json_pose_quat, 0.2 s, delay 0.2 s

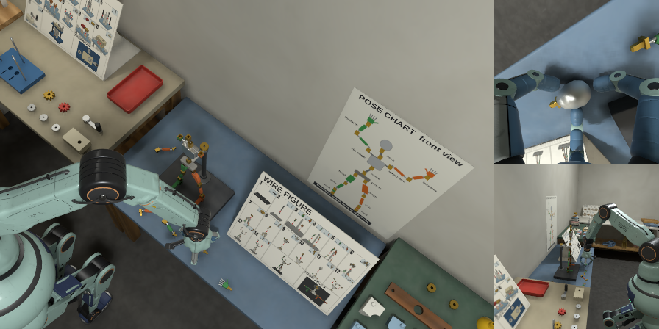R 328 -407 672, 1 0 -100, 89 45 1, 46, tips 0 -31 133, 27 15 133, -26 15 133. Base. Camera -22 -675 2192, 41 18 -89, 56 -82 9
{"arm": {"position": [0.328, -0.407, 0.672], "rotation": [0.005, 0.523, 0.852, 0.002], "gripper": 0.046, "thumb": [0.000, -0.031, 0.133], "index": [0.027, 0.015, 0.133], "middle": [-0.026, 0.015, 0.133]}, "base": [0.000, 0.000, 0.000]}

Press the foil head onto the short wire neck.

{"arm": {"position": [0.328, -0.407, 0.671], "rotation": [0.006, 0.523, 0.852, 0.002], "gripper": 0.037, "thumb": [0.000, -0.028, 0.133], "index": [0.022, 0.013, 0.133], "middle": [-0.021, 0.012, 0.133]}}
